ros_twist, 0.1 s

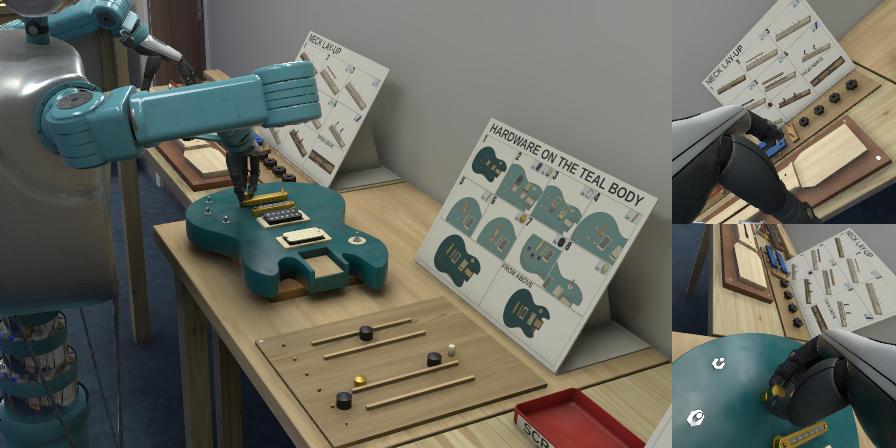R 419 -51 944, -1 -1 -100, 75 66 -2, 8, tips 15 35 124, 24 59 125, 6 58 125. L 420 318 1048, 0 0 -100, -100 0 0, 96, tips 15 12 123, 21 -106 124, 4 -106 125. Base. Camera -294 -1509 1612, 49 77 -41, 85 -53 1

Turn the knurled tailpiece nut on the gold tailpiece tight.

right_twist: {linear: {x: 0.010, y: 0.003, z: 0.000}, angular: {x: 0.01, y: -0.03, z: -1.87}}
right_gripper: {position: 0.000}
right_thumb: {thumb_x: 0.000, thumb_y: 0.000, thumb_z: 0.000}
right_index: {index_x: 0.000, index_y: 0.000, index_z: 0.000}
right_middle: {middle_x: 0.000, middle_y: 0.000, middle_z: 0.000}
left_twist: {linear: {x: 0.000, y: 0.000, z: 0.000}, angular: {x: 0.00, y: 0.00, z: 0.00}}
left_gripper: {position: 0.096}
left_thumb: {thumb_x: 0.000, thumb_y: 0.000, thumb_z: 0.000}
left_index: {index_x: 0.000, index_y: 0.000, index_z: 0.000}
left_middle: {middle_x: 0.000, middle_y: 0.000, middle_z: 0.000}
cmd_vel: {linear: {x: 0.000, y: 0.000}, angular: {z: 0.00}}
